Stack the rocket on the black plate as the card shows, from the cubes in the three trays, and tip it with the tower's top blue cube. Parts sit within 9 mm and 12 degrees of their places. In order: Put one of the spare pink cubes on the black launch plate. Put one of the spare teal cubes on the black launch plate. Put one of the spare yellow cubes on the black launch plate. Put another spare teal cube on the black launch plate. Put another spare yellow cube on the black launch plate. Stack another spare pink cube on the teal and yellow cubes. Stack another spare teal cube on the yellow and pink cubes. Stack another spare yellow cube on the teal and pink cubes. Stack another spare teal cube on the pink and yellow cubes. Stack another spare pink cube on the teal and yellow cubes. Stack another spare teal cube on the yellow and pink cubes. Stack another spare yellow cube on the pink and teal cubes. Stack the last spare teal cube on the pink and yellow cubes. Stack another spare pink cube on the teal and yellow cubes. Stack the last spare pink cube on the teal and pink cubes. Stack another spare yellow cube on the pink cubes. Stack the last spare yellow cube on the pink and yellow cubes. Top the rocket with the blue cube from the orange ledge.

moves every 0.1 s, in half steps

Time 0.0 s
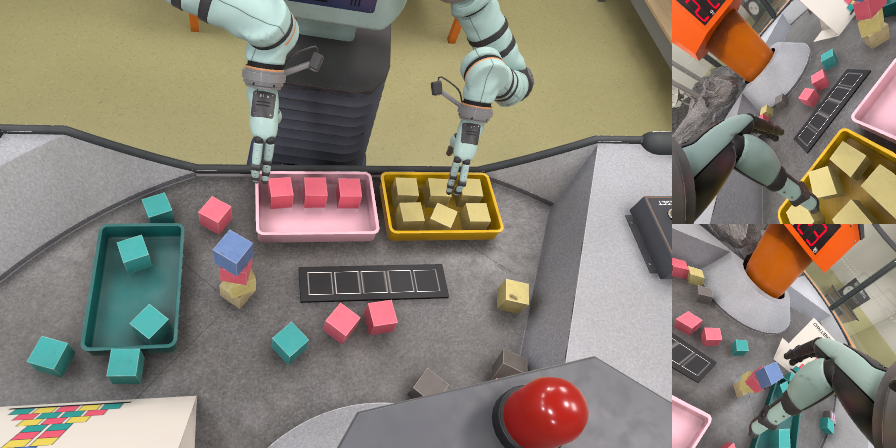C557 R496676389500600500494500400081t513490603i518589604m503589605e428618440 L588708415500600500506500600080t513510603i518411604m503410605e631706483

R499498503 L499496503
B501497505
B502490518
B504480535
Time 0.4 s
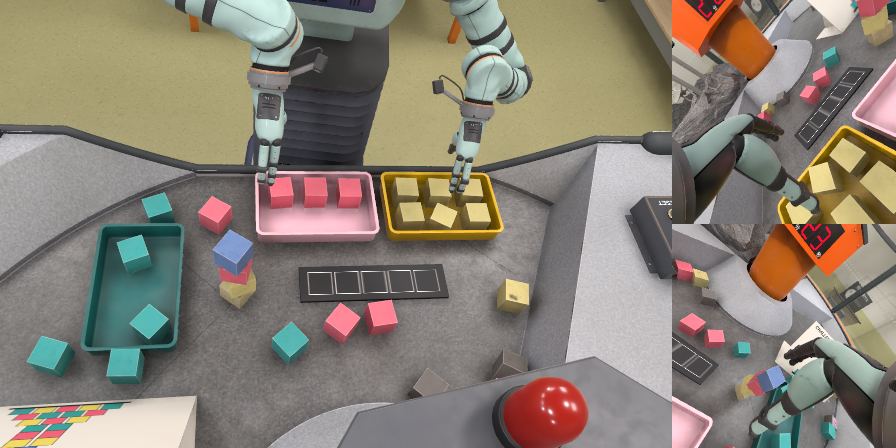C557 R499676388500600500498500400081t513490603i518589604m503589605e428618438 L589709417500600500502500600080t513510603i518411604m503410605e630706485

B506472550
B508467560
B509465563
B508466561
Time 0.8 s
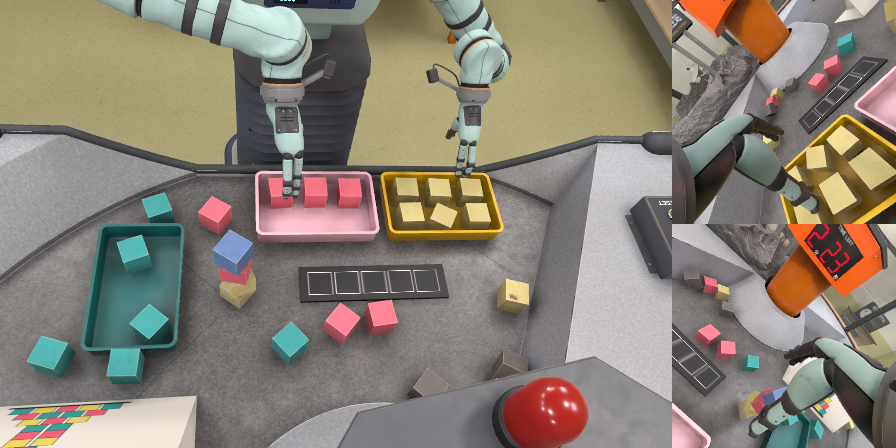C557 R506676383500600500513500401081t513490603i518589604m503589605e430618420 L591708426500600500487500599080t513510603i518411604m503410605e621706501

R503496501 B507470554
B506477542
B503486525
hold
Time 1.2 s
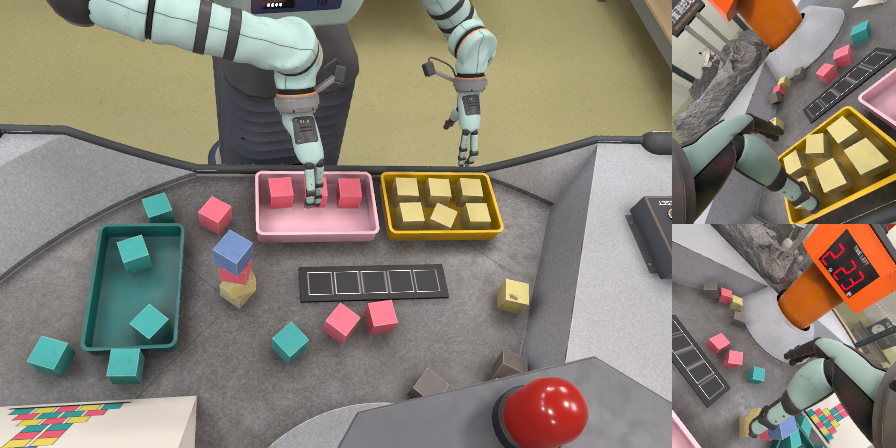C557 R513676379500600500526500403081t513490603i518589604m503589605e434618407 L592708433500600500474500597080t513510603i518411604m503410605e613706512

hold
hold
hold
hold
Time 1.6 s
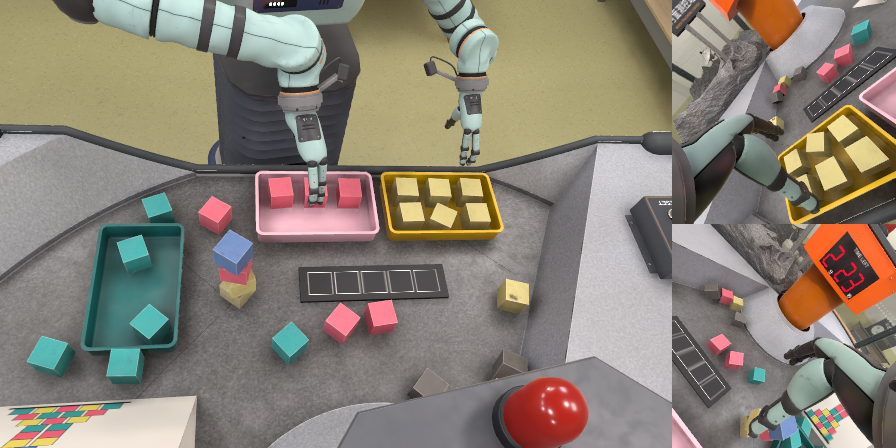C557 R514676380500600500526500403081t513490603i518589604m503589605e434618407 L593708434500600500474500597080t513510603i518411604m503410605e612706512

hold
hold
hold
hold
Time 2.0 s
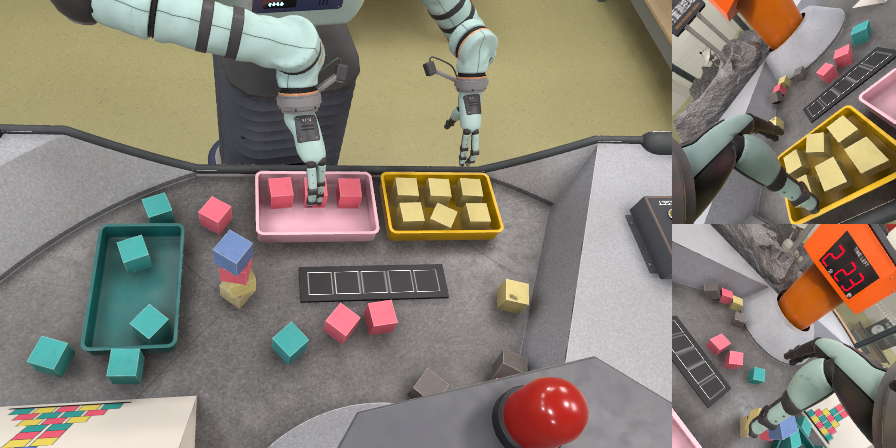C557 R514676380500600500526500403081t513490603i518589604m503589605e433618407 L592708434500600500474500597080t513510603i518411604m503410605e613706512

R499498503502500499500
R500502509507500496500
R506510519513502491500
R512514530522502486500e494512497
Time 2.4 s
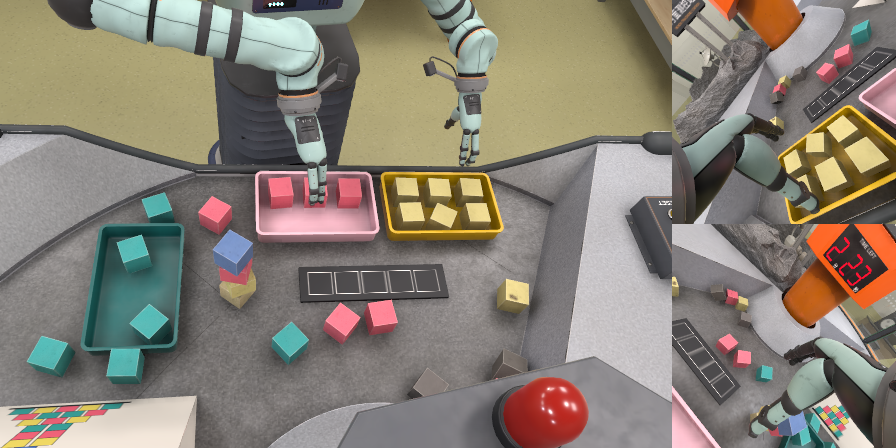C557 R515678383505600508525506403081t513490603i518589604m503589605e433619406 L593708434500600500474500597080t513510603i518411604m503410605e613706512

R518516540530502479500e493516495
R522516552538506474500e492526493
R527512561547510469500e484532493
R532506567556512465500e480536493
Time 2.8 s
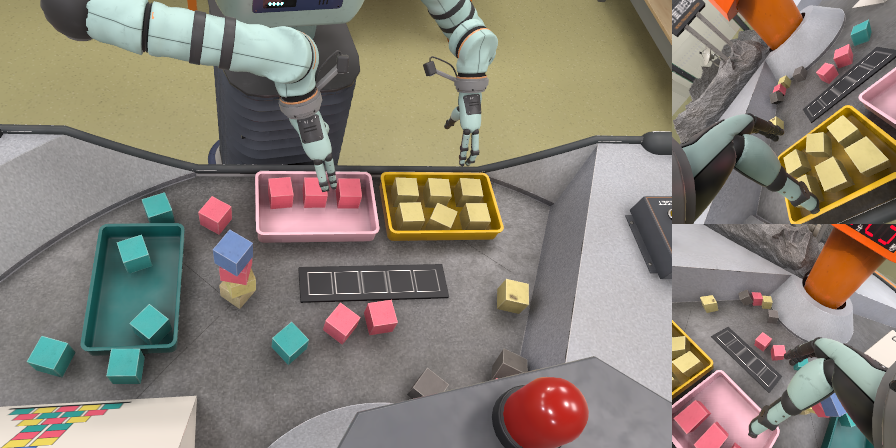C557 R522681396526590537524531408081t513490603i518589604m503590605e431624405 L593708434500600500474500597080t513510603i518411604m503410605e612706512

R535494572565516460500e483540494
R538478573572522456500e477544495
R538460566579528452500e471546498
R537442555587534450500e468550500
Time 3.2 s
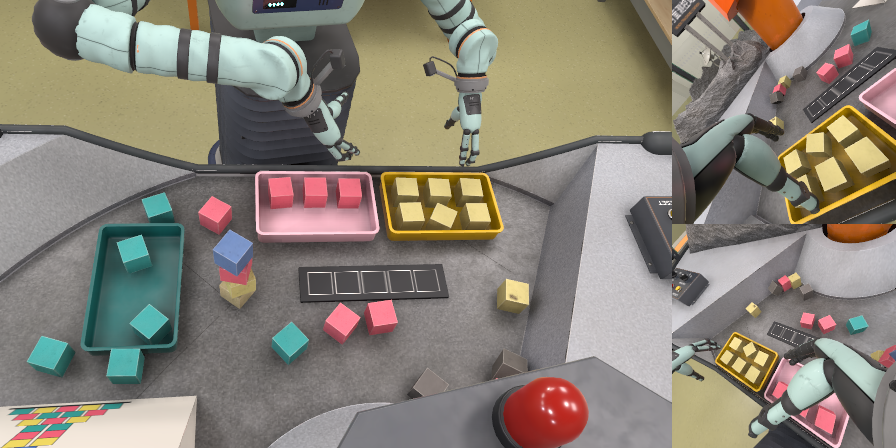C557 R532674411559545567526568431081t513490603i518589604m503590605e426632404 L593708434500600500474500597080t513510603i518411604m503410605e613706512

R532424537596540450500e467554502
R524412510603546450500e462558505
R512406477608552452500e464558509
R498412446615556455500e463560511
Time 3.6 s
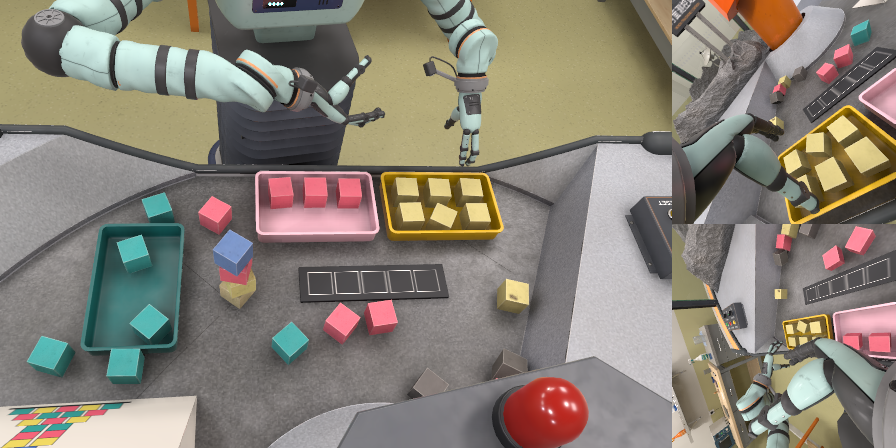C557 R537653410585471545539591484081t513490603i518589604m503590605e419642406 L593708434500600500474500597080t513510603i518411604m503410605e612706512

R481424419618560458500e460560515
R461448396622562460500e461560520
R442476379624562464500
R427512376624562468500
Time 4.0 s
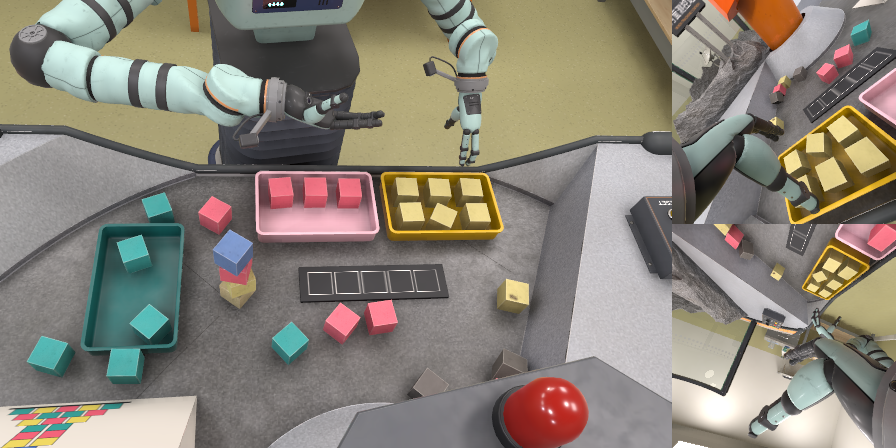C557 R529643387577442472564570531081t513490603i518589604m503590605e410653410 L593708434500600500474500597080t513510603i518411604m503410605e612706512

R413548384624562473500e464550529
R404578400623562478500e463546532
R399602425620560482500e464540534
R399614453618558485500e466534533
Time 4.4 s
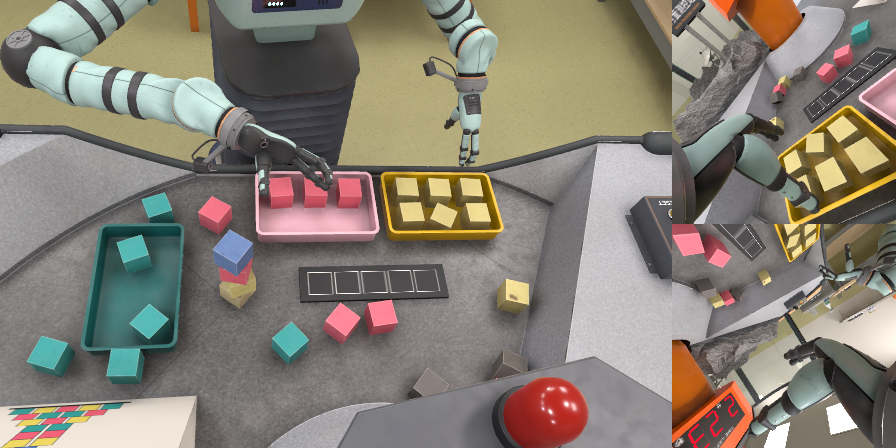C557 R505664361535501407592515535081t513490603i518589604m503590605e401662417 L592708434500600500474500597080t513510603i518411604m503410605e612706512

R403614481612554488500e471526530
R412598503603550489500e475514525
R424570515596550488500e482502517
R436542521589548487500e489494509
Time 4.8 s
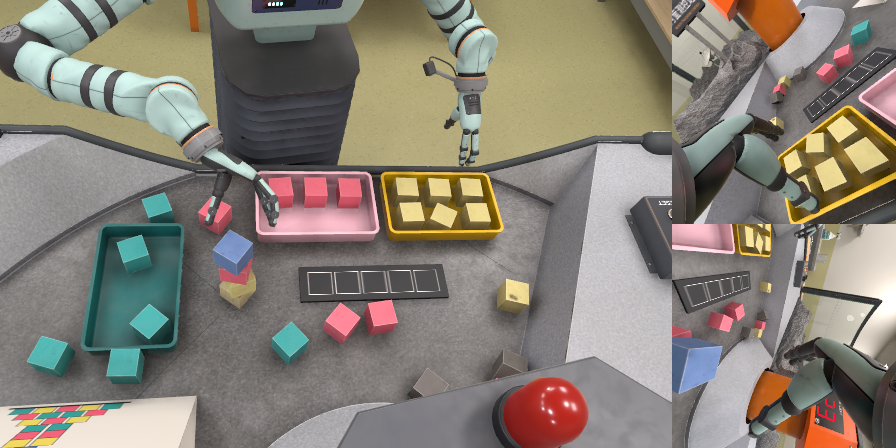C557 R486686362506567426600491500081t513490603i518589604m503590605e395665423 L592708434500600500474500597080t513510603i518411604m503410605e612706512

R448520526580542488500e493488504
R458504532571538488500e495488503
R466496534563534490500e496488500
R471492534555528492500e497488499
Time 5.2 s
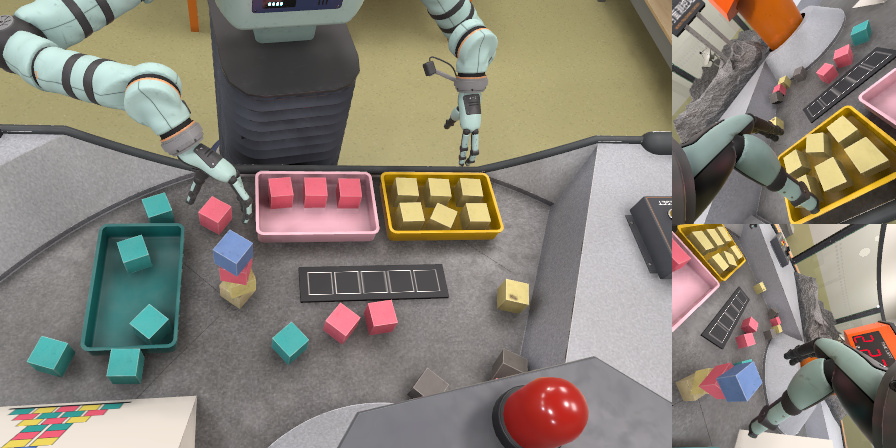C557 R477688371499595468594490468081t513490603i518589604m503590605e392662424 L592708434500600500474500597080t513510603i518411604m503410605e612706512

R477488533547522494500e497490499
R482484530538518495500e500492500
R487486526530514497500e500494500
R489486522524510498500e500498500
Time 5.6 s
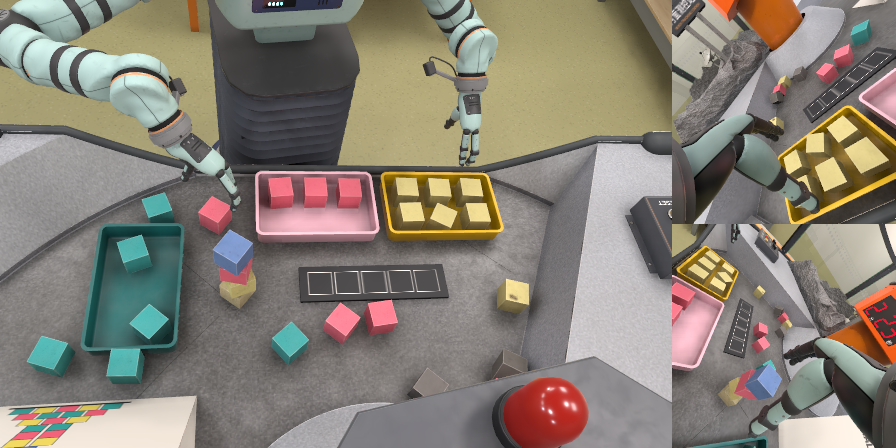C557 R474686377500600495589498454081t513490603i518589604m503590605e391660425 L592708434500600500474500597080t513510603i518411604m503410605e612706512

R493490516515506498500
R498494508507504501500
R499496503503502501500
hold
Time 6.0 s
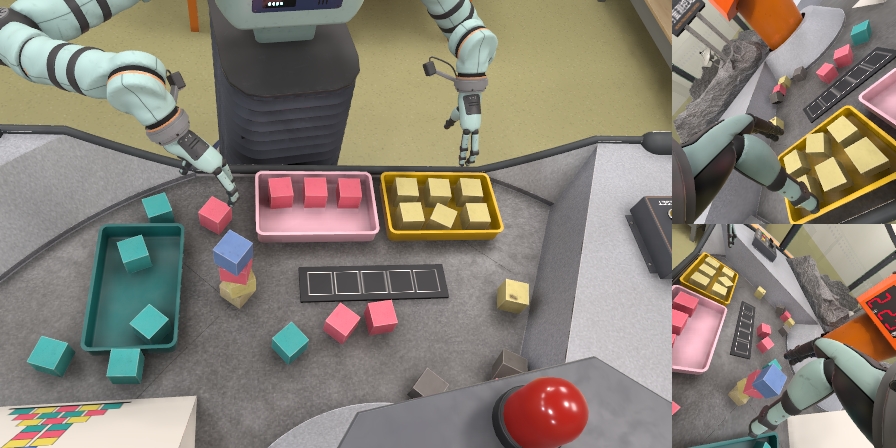C557 R473686379500600500588500452081t513490603i518589604m503590605e391659425 L592708434500600500474500597080t513510603i518411604m503410605e612706512

hold
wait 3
R500494504
hold
hold
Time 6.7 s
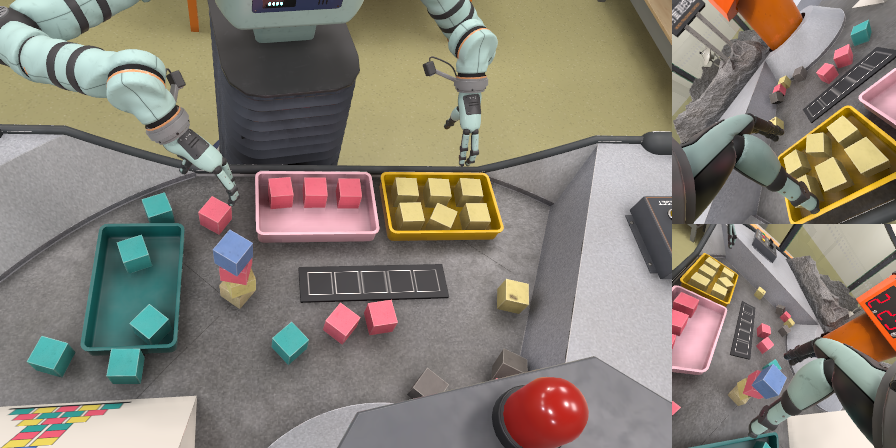C557 R473685379500600500588500452081t513490603i518589604m503590605e391659425 L592708434500600500474500597080t513510603i518411604m503410605e612706512

hold
R492506502t500504501i500496501m500495500 L492502486t500496501i500504501m500504500
R480518502 L484508468m500505500
R469532501t500504501i500494501m500495500 L475514443t500496501i500506501m500505500
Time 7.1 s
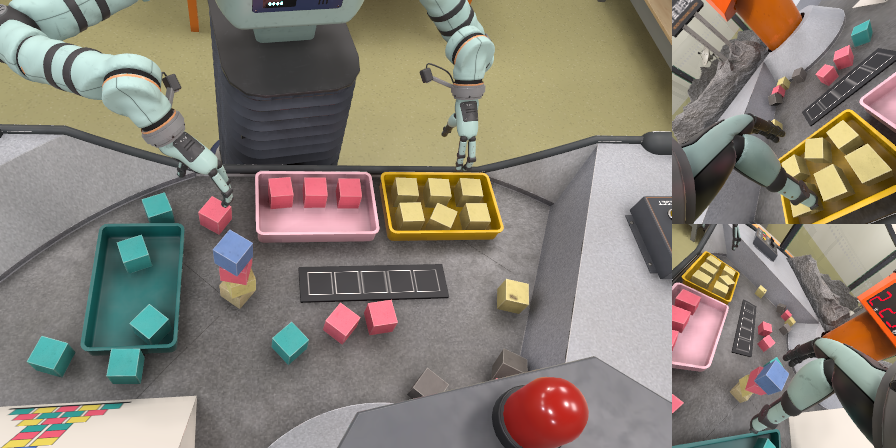C557 R470688379500600500588500452079t513493604i518585605m503585605e390660427 L590710429500600501474499597079t513507604i518415605m503414605e611707508

R457544501t500506500i500494500m500495500 L465518421500502500500t500494500i500505500m500505500
R445556500m500495500 L457524401i500504500m500505500
R438564500500502500500t500511501i500495501 L451528386498502501500t500490501i500505501e451512399
R434568500500512500500t500501500i500499500 L447530379497504499500t500499500i500501500
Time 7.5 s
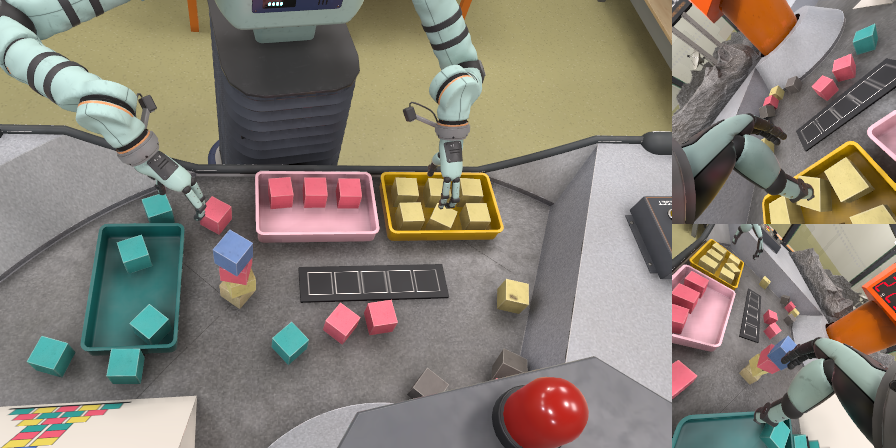C557 R460700379500600500588500452067t513500605i518579606m504580605e384663436 L582715409500600501475498597068t513500605i518420606m504419605e604709488

R434570500500524500500i500501500e474520548 L446532377
R437570503500534500500e475520550 L447532379496502500500
R437570503500540500500e481518545 L448532380496504500500
R439570502499542503500e486522540 L448534380
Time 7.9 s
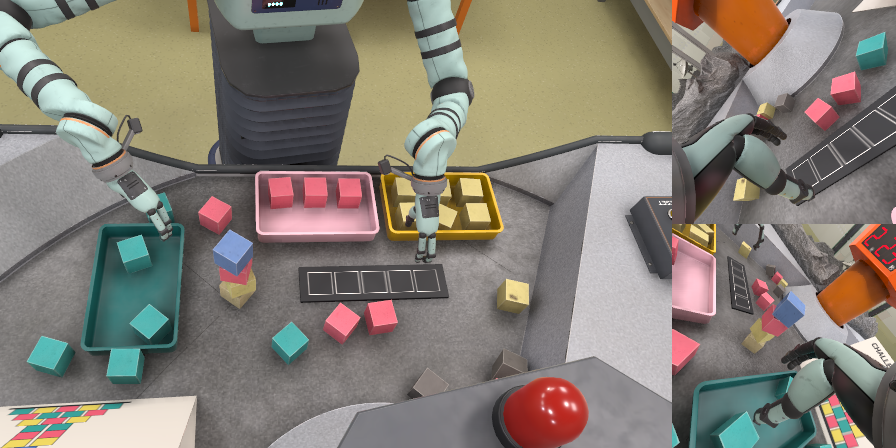C557 R444718378501600500571500429068t513499605i518580606m503580605e378667447 L569724378500600502478499597068t513501605i518421605m503420605e593705468

R442570502499542503500e493532536 L449536382
R451568502498540501500 L454538393496502502500
R460562502498534501500 L462538407
R473548501500524500500 L472538433496502500500
